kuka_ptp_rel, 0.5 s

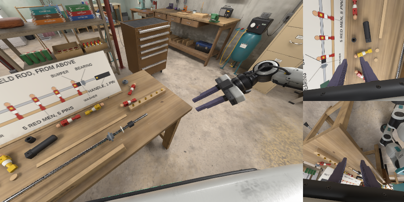R joints 97 82 -108 101 -46 62 101, 424 -285 958, 10 70 -70, -99 14 0, 46. L joints 145 94 -125 96 -96 104 -48, 368 575 1040, 11 8 -99, -76 -63 -14, 42. Torso joints 377. Base. Head -9 49. Camera 147 -12 1343, 65 -10 -75, -16 -99 0

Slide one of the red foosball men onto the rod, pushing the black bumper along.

L: PTP_REL {A1 -4.21, A2 13.29, A3 6.90, A4 -10.16, A5 -12.29, A6 -4.71, A7 15.57}
